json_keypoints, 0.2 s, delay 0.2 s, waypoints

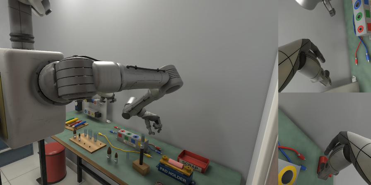R 654 -204 114, -13 -56 -82, 95 -31 6, 13, tips 16 30 122, 18 72 123, 7 47 80, -11 43 71. L 587 154 250, 51 54 -67, -72 69 0, 13, tips 16 -30 122, 18 -72 124, 7 -47 80, -11 -44 71. Base. Camera -172 -627 567, 80 56 -22, 58 -81 6
{"right": {"points": [669.9, -137.0, 212.1, 638.4, -198.5, 112.7, 669.7, -209.0, 114.7], "thumb": [16.3, 30.1, 122.0], "index": [17.7, 71.8, 123.4], "middle": [6.8, 46.9, 80.5], "ring": [-10.7, 43.2, 71.5]}, "left": {"points": [524.9, 89.4, 330.4, 574.6, 165.3, 250.0, 598.6, 142.2, 250.0], "thumb": [16.3, -29.8, 122.3], "index": [18.0, -71.9, 123.7], "middle": [6.8, -46.8, 80.2], "ring": [-10.8, -44.0, 71.3]}, "base": [0.0, 0.0, 0.000]}

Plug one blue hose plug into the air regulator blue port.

{"right": {"points": [697.6, -157.3, 171.3, 653.6, -205.6, 69.2, 682.1, -223.5, 71.0], "thumb": [16.2, 30.2, 122.1], "index": [17.5, 71.6, 123.1], "middle": [6.8, 46.8, 80.5], "ring": [-10.4, 43.2, 70.6]}, "left": {"points": [524.8, 89.2, 330.5, 574.5, 165.1, 250.2, 598.5, 142.0, 250.2], "thumb": [15.8, -29.2, 122.3], "index": [17.8, -71.5, 123.8], "middle": [7.0, -46.9, 80.6], "ring": [-10.8, -44.1, 71.4]}, "base": [0.1, 0.2, 0.000]}
